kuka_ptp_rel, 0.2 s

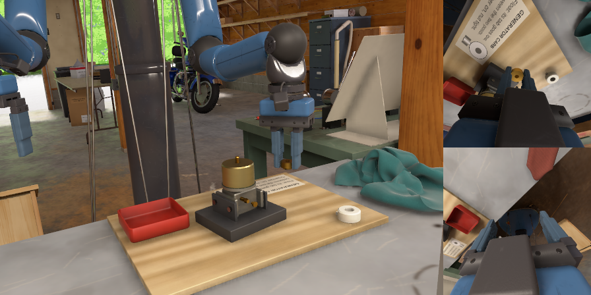R joints -19 23 85 0 -108 19, 545 -59 181, 0 0 -100, 0 -100 0, 94. L joints 35 6 95 1 -100 126, 401 440 100, 1 -1 -100, 33 94 0, 25. Torso joints 797. Base. Camera 1142 410 334, -96 -13 -26, -11 99 -6

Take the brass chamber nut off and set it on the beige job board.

L: PTP_REL {A1 3.23, A2 -0.22, A3 -5.83, A4 -0.06, A5 6.12, A6 -10.77}
L: GRIP(16.1)
